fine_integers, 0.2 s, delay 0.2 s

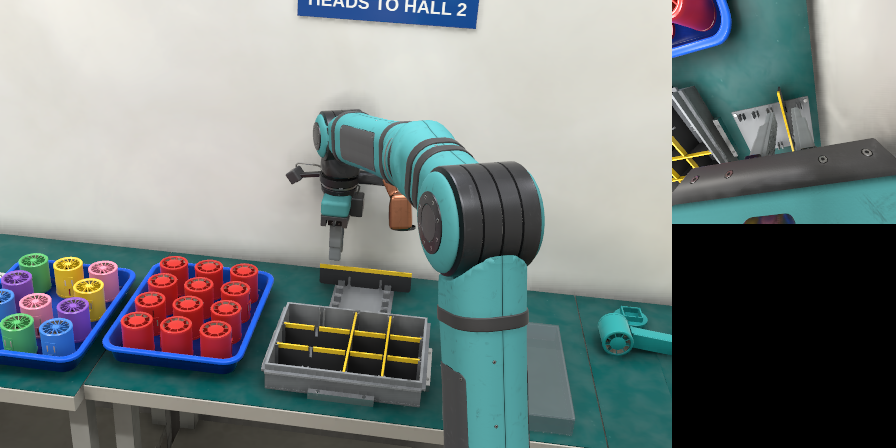R 789 60 76, 1 0 -100, 95 -32 1, 22. Camera -534 341 806, 87 -18 -45, -18 -98 4
78917,6034,7634,25440,18355,55,2178

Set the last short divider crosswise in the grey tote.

78698,6149,4141,25441,18359,48,2178
